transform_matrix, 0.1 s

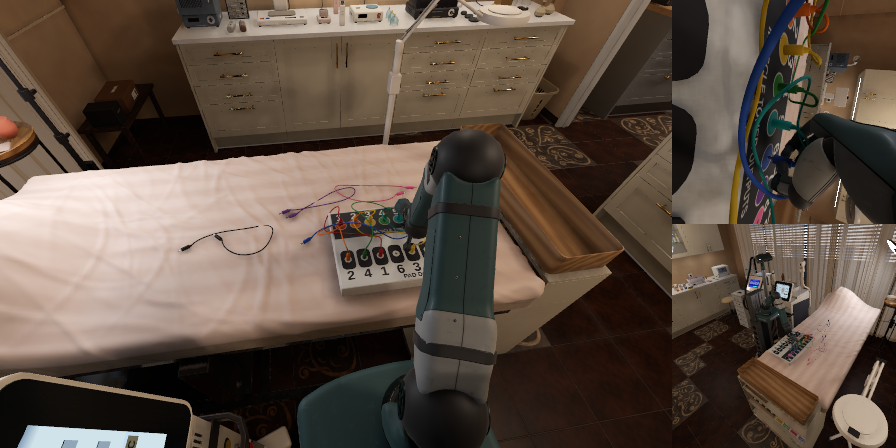R 629 -253 69, 31 -70 -64, 92 40 0, 0, tips 17 37 106, 18 58 109, 6 45 65. Base. Head -12 49. Camera 16 156 798, 64 -14 -75, -21 -98 0
matrix: -0.258 0.915 0.309 0.629 0.587 0.403 -0.702 -0.253 -0.767 0.000 -0.641 0.069; gripper: 0.000; thumb: 0.017 0.037 0.106; index: 0.018 0.058 0.109; middle: 0.006 0.045 0.065
base: 0.000 0.000 0.000
head: -0.214 0.854

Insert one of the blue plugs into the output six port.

matrix: -0.259 0.916 0.307 0.629 0.588 0.402 -0.702 -0.251 -0.766 -0.001 -0.643 0.063; thumb: 0.021 0.059 0.090; index: 0.023 0.035 0.092; middle: 0.006 0.045 0.063
